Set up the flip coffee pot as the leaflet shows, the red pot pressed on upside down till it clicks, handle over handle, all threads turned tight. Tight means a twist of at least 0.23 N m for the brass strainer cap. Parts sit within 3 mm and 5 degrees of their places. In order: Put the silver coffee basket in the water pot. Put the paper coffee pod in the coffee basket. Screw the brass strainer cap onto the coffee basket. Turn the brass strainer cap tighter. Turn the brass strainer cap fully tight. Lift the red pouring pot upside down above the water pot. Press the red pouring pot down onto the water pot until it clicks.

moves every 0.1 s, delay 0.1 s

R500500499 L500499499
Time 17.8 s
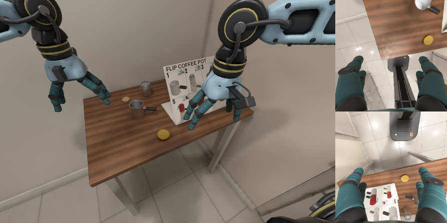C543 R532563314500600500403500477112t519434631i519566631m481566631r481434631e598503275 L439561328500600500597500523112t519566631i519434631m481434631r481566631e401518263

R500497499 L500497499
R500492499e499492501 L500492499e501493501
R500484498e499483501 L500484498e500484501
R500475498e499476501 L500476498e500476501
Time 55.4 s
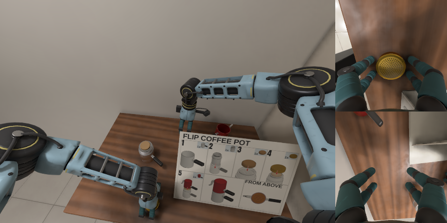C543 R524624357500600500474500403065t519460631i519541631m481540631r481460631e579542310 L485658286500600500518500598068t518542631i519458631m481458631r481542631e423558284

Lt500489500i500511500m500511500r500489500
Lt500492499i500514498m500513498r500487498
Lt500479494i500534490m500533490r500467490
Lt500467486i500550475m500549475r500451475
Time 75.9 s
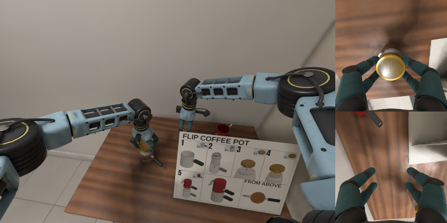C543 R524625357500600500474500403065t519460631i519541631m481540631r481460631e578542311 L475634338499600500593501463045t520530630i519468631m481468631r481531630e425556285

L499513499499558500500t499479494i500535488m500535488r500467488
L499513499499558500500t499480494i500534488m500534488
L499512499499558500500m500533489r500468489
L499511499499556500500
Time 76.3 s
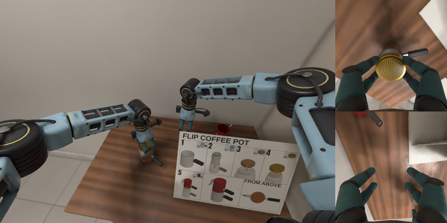C543 R524625358500600500474500403065t519460631i519541631m481540631r481460631e578542312 L476634338500600501549501413046t520530630i519468631m481468631r481531630e425557285

L499511499499543500500m500534488r500467488
L499510499499527500500t499479494i500535487m500535487r500465487
hold
L499510498t498478494i500536487m500536487
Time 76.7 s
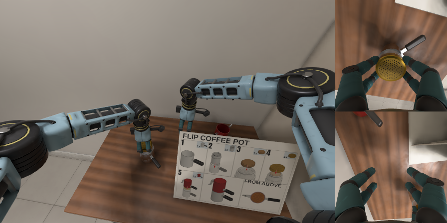C543 R524625358500600500474500403065t519460631i519541631m481540631r481460631e578542312 L476635338500600501505501400045t520530630i519468631m481468631r481531630e425557285

hold
hold
L499510498499508500500
L499510498499514500500
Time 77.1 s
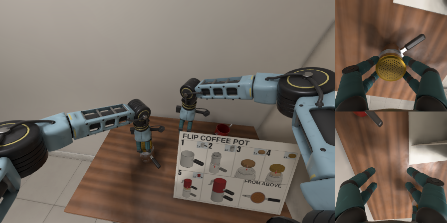C543 R524625357500600500474500403065t519460631i519541631m481540631r481460631e578542311 L476634338500600500503500400045t520530630i519468631m481468631r481531630e424557285

R499500500 L499510498500516500500
L499510498500513500500
L499510498499509500500
hold
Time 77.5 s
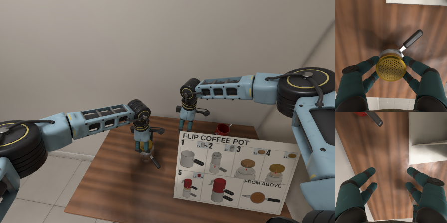C543 R524625357500600500474500403065t519460631i519541631m481540631r481460631e578542312 L476634338500600501487501401046t520530630i519468631m481468631r481531630e424557285

hold
hold
L499504498t499483496i500528492m500528492r500472492
L499498498t500494499i500510498m500510498r500490498
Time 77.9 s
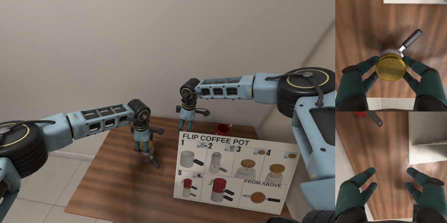C543 R524625357500600500474500403065t519460631i519541631m481540631r481460631e578542311 L476634338500600500485500401046t520530630i519468631m481468631r481531630e424557285

L499498498t500501500i500499500m500499500r500501500
L499498498t500503500i500497500m500497500r500503500
Lt500505500i500495500m500495500r500505500
Lt499507500i500494500m500494500r500506500
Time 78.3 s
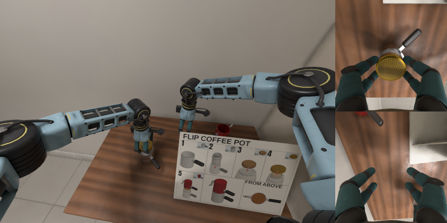C544 R524625357500600500474500403065t519460631i519541631m481540631r481460631e579542310 L476634336500600499485500401051t520533630i519465631m481465631r481534631e424556284

Lt499507501i500495500m500494500
Lt499504501i500497500m500498500
Li500499500
hold
R508500500500498500500t500493500i500507500m500507500r500493500 L499492498
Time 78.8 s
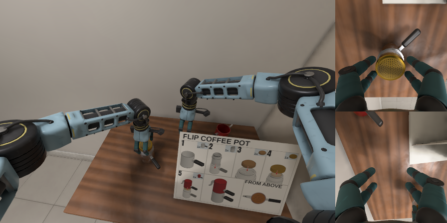C543 R524625357500600500474500403065t519460631i519541631m481540631r481460631e579542310 L476634336500600499484499401063t519540631i519461631m481460631r481539631e424556284

R522501503500496500500 L498479497
R538502506500493500500i500506500 L494465492e488479498
R550503509500491500500 L489456486
R556503510500489500500 L483456478
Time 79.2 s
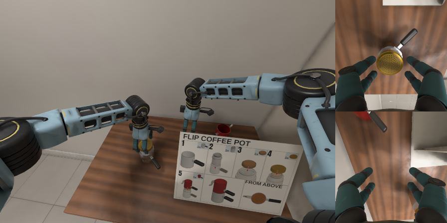C544 R531625358500600500478500402077t519453631i519546631m481546631r481454631e583542309 L475628336500600500484500401063t519539631i519461631m481460631r481539630e422553283

R558503511500489500500 L477462471500500500500
R558503511501489500500 L475473468
R558503511501489499500 L475483469
R558504510501489499500 L481490476
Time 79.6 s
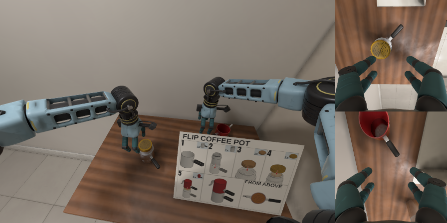C543 R550626362499600500491500400078t519453631i519547631m481547631r481453631e593544304 L468614327500600501484501401063t519539631i519461631m481460631r481539630e410544278

R558504511500489499500 L489495485
R553504510500490499500
R546503508500491499500
R532501505
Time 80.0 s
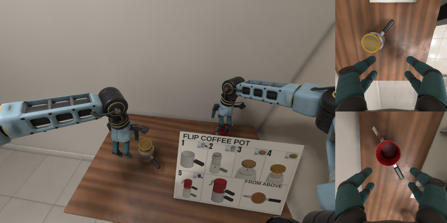C543 R568628366499600500503500400078t519453631i519547631m481547631r481453631e600547300 L464612322501600501484501401063t519539631i519461631m481460631r481539630e404543275

R517500502501497500500
hold
hold
R499499498500500499500
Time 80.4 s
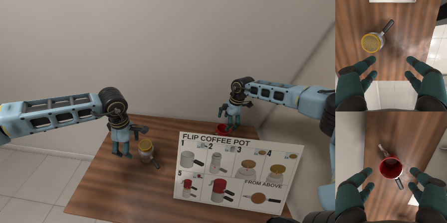C543 R579628368499600500510500400078t519453631i519547631m481547631r481453631e601548298 L463612322500600500484500401063t519539631i519461631m481460631r481539630e404543274

hold
hold
R499512499e493503506
R499524500e490506507
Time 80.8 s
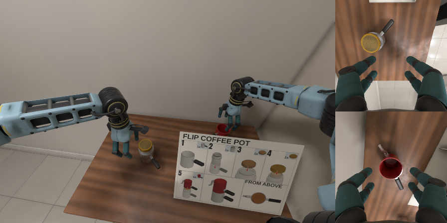C543 R579628368500600500510500400078t519453631i519547631m481547631r481453631e601548299 L464612322500600500484500401063t519539631i519461631m481460631r481539630e404543275

R499532500
R499532500
R499528499
R500522499
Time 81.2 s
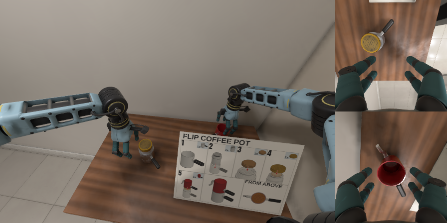C543 R579636369500600500510500400078t519453631i519547631m481547631r481453631e598551301 L464612322500600500484500401063t519539631i519461631m481460631r481539630e404543275

R499513499
hold
hold
R500499498
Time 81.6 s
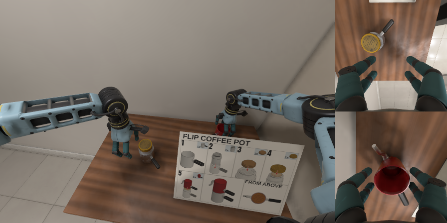C543 R579644369500600500510500400078t519453631i519547631m481547631r481453631e596554302 L464612322500600500484500401063t519539631i519461631m481460631r481539630e404543274

hold
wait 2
Rt499505500i500494500m500493500r500507500
Rt499512500i500488500m500487500r500513500
Ri500488500
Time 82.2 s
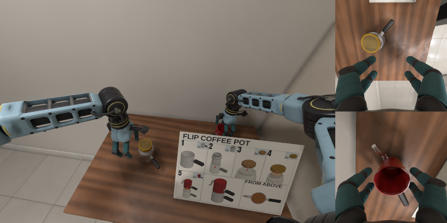C543 R579644369500600500510500400078t519453631i519547631m481547631r481453631e596554302 L464612322500600500484500401063t519539631i519461631m481460631r481539630e404543275

Rt500503500i500494500m500494500r500506500
Rt500512498i500478497m500478497r500522497
Rt500527493i500458486m500458486r500542486
Rt500537487i500446474m500446474r500554474
Rt500534488i500449476m500449475r500552475
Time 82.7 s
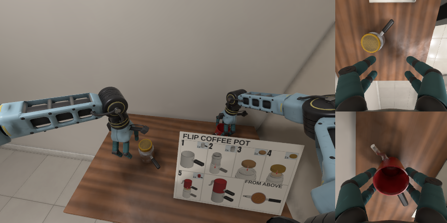C543 R579644369500600500510500400058t518463631i519537631m481537631r481463631e596554302 L464612322500600500484500401063t519539631i519461631m481460631r481539630e404543275

Rt500530491i500453480m500452480r500547480
Rt500526493i500457483m500456483r500543483
Rt499523494i500460486m500460486r500539486
Rt499521495i500463488m500463488r500536488
Rt499520496i500465489m500464489r500535489
R497489499500499501500i500466490m500465490r500534490 L498495498501493496500t500509500i500491500m500491500r500509500
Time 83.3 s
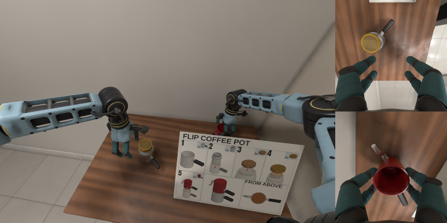C543 R579644369500600500510500400056t519464630i519536631m481536631r481465631e596554302 L464612322500600500484500401063t519539631i519461631m481460631r481539630e404543275

R494472499500498503500 L496488497502479487500
R486455498499496508500i500465489m500465489 L494480495501468479500
R476445497497493515500m500464489r500535489 L493477493499462475500r500504500
R465444497496490520500 L493475493497461473500e467504467
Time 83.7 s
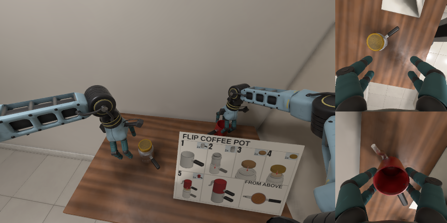C544 R576635368494600499513500401056t519464630i519536631m481536631r481464631e598551300 L463607321516599503510502401079t519548631i519453631m481453631r481547631e398543270

R456449498496488523500 L494476494494461472500
R450455499497488524500 L494477495491462471500
R445460499498489525500 L494477496488464470500
R442464497499489525500 L494477495485466470500
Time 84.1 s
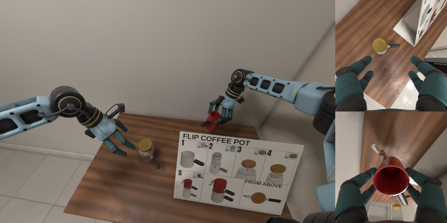C543 R563619369472596494524501403056t519464630i519536631m481536631r481464631e599548300 L462600320541591510548488413080t519548631i519452631m481452631r481548631e387545258

R441466493499489526500 L494476495483468469500
R441467488500489526500e492502505 L494477494481469468500
R443467483501490526500 L494477494478471468500
R444467477502491526500 L495477494476474467500
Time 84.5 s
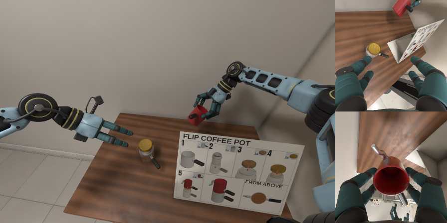C543 R540606366444582487537510408056t519464630i519536631m481536631r481464631e597549302 L461590318569571516567447448080t519548631i519452631m481452631r481548631e380549247

R447467472502492526500 L495478495474476467500
R449467468502492527500 L496478495473479467500
R451467465503492527500 L496478495471482466500
R453468462503493527500 L496478495470485466500e497509487
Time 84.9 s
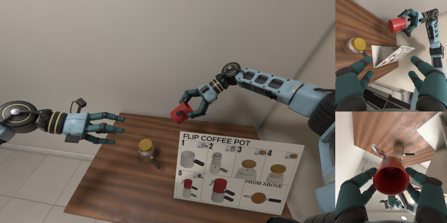C543 R521595357424562482541525412056t519464630i519536631m481536631r481464631e600550300 L460582317587546521549413488080t519548631i519452631m481452631r481548631e377553238

R455468459504494527500 L496477495469487465500e498508489
R457469457504495527500 L497478495468490465500e499506493
R458469454505495527500 L497478495467494465500e500509496
R459470453505496527500 L498482496473497471500
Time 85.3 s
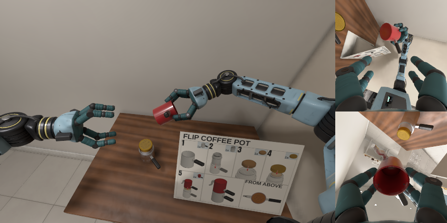C543 R505584344410538479537542417056t519464630i519536631m481536631r481464631e604554297 L458574316596516523509405529080t519548631i519452631m481452631r481548631e376556233

R461470453505497527500 L499488497484499482500
R464472455505498525500 L500495498
R469476459504499523500 L500498499498500497500
R478482469503499517500
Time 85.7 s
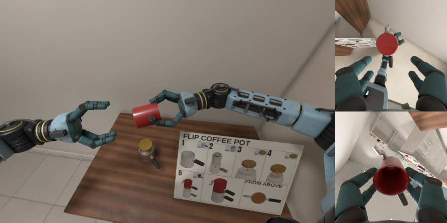C543 R491573328403511477525556421056t519464630i519536631m481536631r481464631e606559295 L458570315597500523489412547080t519548631i519452631m481452631r481548631e376558232

R488490482i501465489m501464489r501535489 L501500499
Ri501465489m501464489r501535489
Ri501465489m501464489r501535489
Ri501465489m501464489r501535489
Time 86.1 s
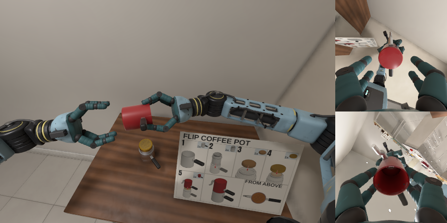C543 R487570322403501477519560423056t519464630i519536631m481536631r481464631e605563294 L458570316597500523489413547080t519548631i519452631m481452631r481548631e376558232

R501499499500500501500i501465489m501464489r501535489 L501499498
Ri501465489m501464489r501535489
Rt499520497i501465489m501464489r501535489
Ri502465489m502464489r502535489
Ri502465489m502464489r502535489
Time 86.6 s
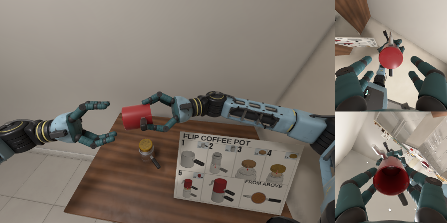C543 R487570322403500477518561423056t519464630i519536631m481536631r481464631e605563294 L458570315597500523489413547080t519548631i519452631m481452631r481548631e376558232

Rt499521496i502464489m502464489r502535489
Ri502464489m502464489r502536489 L502499499
R501500498i502464489m502464489r502536489
Ri502464489m502464488r502536489
Ri502464489m502464488r502536489
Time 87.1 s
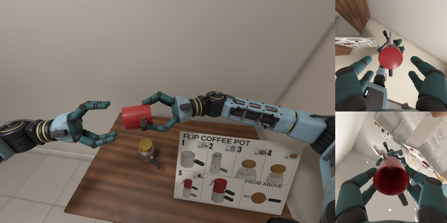C543 R487570322403500477518561423056t519464631i519536631m481536631r481464631e605563294 L458570315597500523489413547080t519548631i519452631m481452631r481548631e376558232

Ri502464489m502464488r502536489 L500500498
Ri502464489m502464489r502536489
Ri502464489m502464488r502536489 L502500499
Ri502464489m502464488r502536489 L512500501
Ri502464489m502464488r502536489 L523501504
Ri502464489m502464488r502536489 L530501505
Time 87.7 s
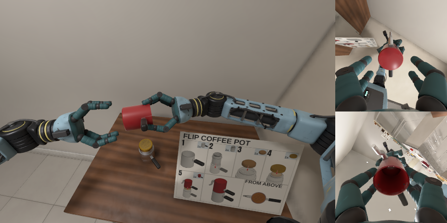C543 R487570322403500477518561423056t519464631i519536631m481536631r481464631e605563294 L459570316597500523489413547080t519548631i519452631m481452631r481548631e376558233

Ri502464489m502464488r502536489 L531500506
Ri502464489m502464488r502536489 L527499505
Ri502464489m502464488r502536489 L521499503
Ri502464489m502464488r502536489 L512499501
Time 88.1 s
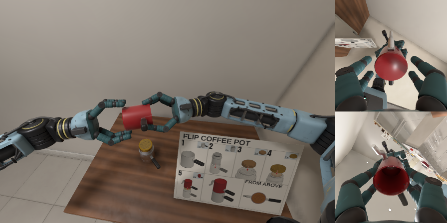C543 R487570322403500477518561423056t519464631i519536631m481536631r481464631e605563294 L470570318597500523489413547080t519548631i519452631m481452631r481548631e378560239

Ri502464488m502464488r502536488
Ri502464488m502464488r502536488
Ri502464489m502464488r502536489
Ri502464489m502464488r502536488
Ri502464489m502464488r502536488
Ri502464489m502464488r502536488 Lt500487500i500513500m500513500r500487500
Ri502464489m502464488r502536488
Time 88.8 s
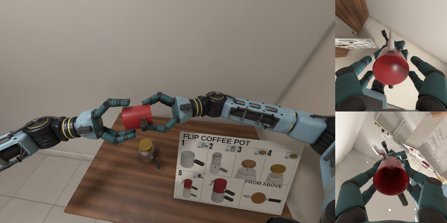C543 R487570322403500477518561423056t519464631i519536631m481536631r481464631e605563294 L472570319597500523489413547080t519548631i519452631m481452631r481548631e379561241

Ri502464489m502464488r502536488 Lt500488500i500513500m500513500r500487500
Ri502464489m502464488r502536488 Lt500496500m500508500r500492500
Ri502464489m502464488r502536488 Lt500482497i500528495m500528495r500473495
Ri502464489m502464488r502536488 Lt500468490i500547482m500547482r500454482
Ri502464489m502464488r502536488 Lt500463486i500554474m500554474r500447474
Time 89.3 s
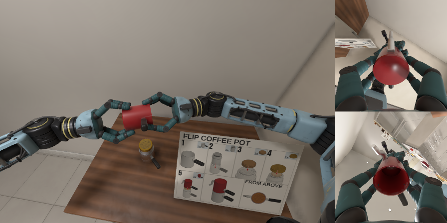C543 R487570322403500477518561423056t519464631i519536631m481536631r481464631e605563294 L472570319597500523489413547057t519536631i519463631m481463631r481537631e379561241

Ri502464489m502464488r502536488 Lt499467489i500549478m500550478r500451478
Ri502464489m502464488r502536488 Lt499472492i500544482m500545482r500457483
Ri502464489m502464488r502536488 Lt499477495i500539487m500539487r500463488
Ri502464488m502464488r502536488 Lt499479495i500535489m500535489r500467490
Ri502464489m502464488r502536488 Lt499481496i500532491m500533491r500469492
Ri502464489m502464488r502536488 Lt499482497i500531492m500531492r500471493
Ri502464489m502464488r502536488 Li500530492
Rt499516498i502472493m502472493r502528493 Li500531492
Rt500505500i501490499m501490499r501510499 Lt499480496i500532491m500532491r500469491
Rt500499500i500501500m500501500r500499500
Rt500497500i500503500m500503500r500497500 Li500533491m500533491r500468491
Rt500495500i500505500m500505500r500495500
Rt500491500i500509500m500509500r500491500
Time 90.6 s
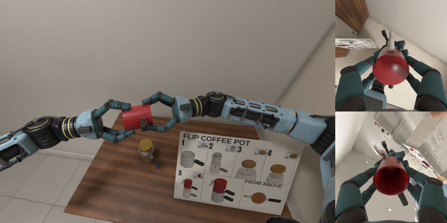C543 R487570322403500477518561423061t519462631i519539631m481538631r481462631e605563294 L472570319597500523489413547055t519535630i519464631m481464631r481536631e379561241

Ri500509500
Rt500496500i500505500m500505500r500495500
Ri500501500m500501500
Ri500499500
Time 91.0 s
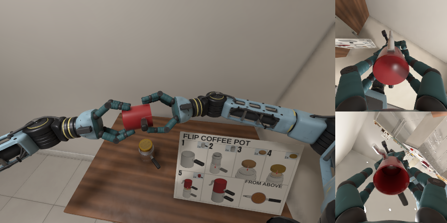C543 R487570322403500477518561423077t519454631i519547631m481546631r481454631e605563294 L472570319597500523489413547055t519535630i519464631m481464631r481536631e379561241

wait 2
R514498499501500497500 L492509501500500503500
R526497499502500492500 L484518503499500508500
R529495497504500482500 L486524507497500518500
R523494495506499474500 L494525509495500526500
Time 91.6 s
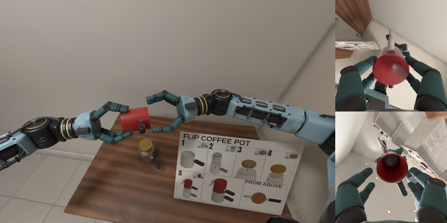C543 R492569322403505477522560423076t519454631i519546631m481546631r481454631e608561292 L469574319597506523494412548055t519535630i519464631m481464631r481536631e379560240

R517493494508499468500e504479498 L501524511494500532500e506466522
R514493494509500466500 L503524513493500535500
R513493494509500465500e495463505 L505524514493500536500e508471520
R513493493509501465500 L506524514494501536500e524456537
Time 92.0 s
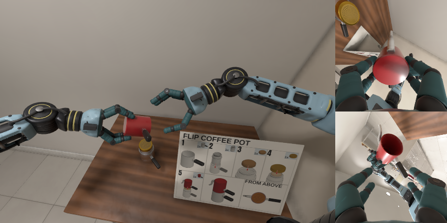C543 R498568320412542478544555429076t519454631i519546631m481546631r481454631e611553290 L469584324588542520526420554055t519535630i519464631m481464631r481536631e380551246

R513493491509501464500 L508523514494501536500
R512493490509501464500 L508522514494501536500
R511493489509500464500 L510523514493500536500
R510493489509500465500 L511524514493500536500
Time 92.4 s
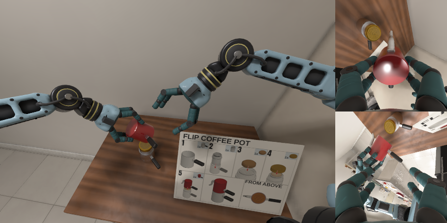C543 R503567318433573484561541433076t519454631i519546631m481546631r481454631e607539292 L471593328567573515553439558055t519535630i519464631m481464631r481536631e390536259

R508494488508500465500 L512524514493501536500
R508494487508499465500 L512524513493502535500
R507494486508499465500 L513524512493502535500
R507494486508499466500 L513523511493502533500
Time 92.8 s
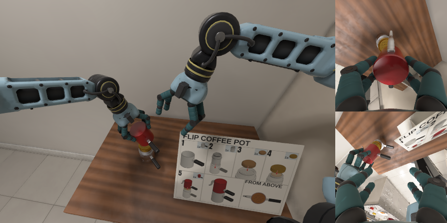C543 R507566315474596494575516436076t519454631i519546631m481546631r481454631e596527297 L473603334526597505575477562055t519535630i519464631m481464631r481536631e410526273

R504496489506500476500 L511516507495501523500
L507508502498501512500
hold
R499499497500499499500 L501500497
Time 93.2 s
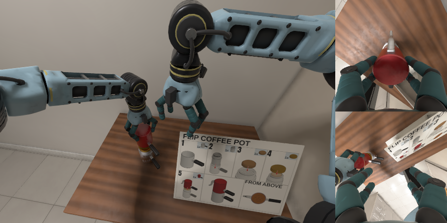C543 R510565312499600500577501436076t519454631i519546631m481546631r481454631e585519300 L475609337501600500579500561055t519535630i519464631m481464631r481536631e429527281

hold
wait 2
R499500498
hold
hold
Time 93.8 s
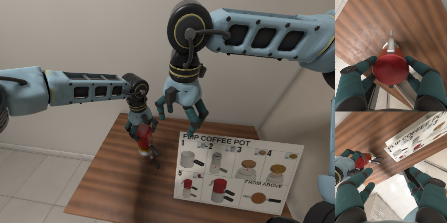C543 R510564312500600500577500437076t519454631i519546631m481546631r481454631e585519300 L476609337500600500579500561055t519535630i519464631m481464631r481536631e430527281

R499500498 L499505498
L498512499
L498516499
L499515499500499500500
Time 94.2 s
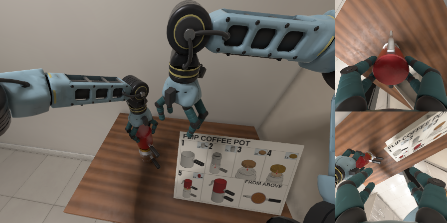C543 R509565312500600500577500437076t519454631i519546631m481546631r481454631e584519300 L476612337500600500579500561055t519535630i519464631m481464631r481536631e430528282

L499512498
R499499498 L499509498
L499506498
L500505499e504502501
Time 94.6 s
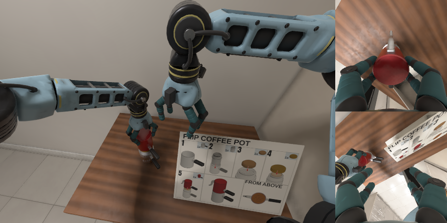C543 R509565312500600500577500437076t519454631i519546631m481546631r481454631e584519300 L475616337500600500579501562055t519535630i519464631m481464631r481536631e430530282

L500503499
hold
hold
hold
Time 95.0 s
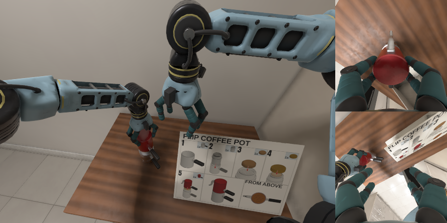C543 R509564312500600500577500437076t519454631i519546631m481546631r481454631e584519300 L476617337500600500579500562055t519535630i519464631m481464631r481536631e431530283

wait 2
L498498498
hold
Li501532490m501533490r501468491
Li501532490m501533490r501468491
Li501532490m501533490r501468491
Li501532491m501533491r501468491
Li501532491m501532491r501468491
L499502498
L499507498i501532491m501532491r501468491
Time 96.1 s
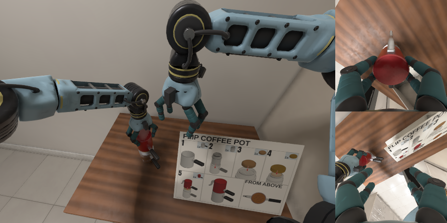C543 R509564312500600500577500437076t519454631i519546631m481546631r481454631e584519300 L475617337500600500579500562055t519535630i519464631m481464631r481536631e431530283

L499512498i501532491m501532491r501468491
L500515499i501532491m501532491r501468491
L500514499i501532491m501532491r501468491
L499511499i501532491m501533491r501468491
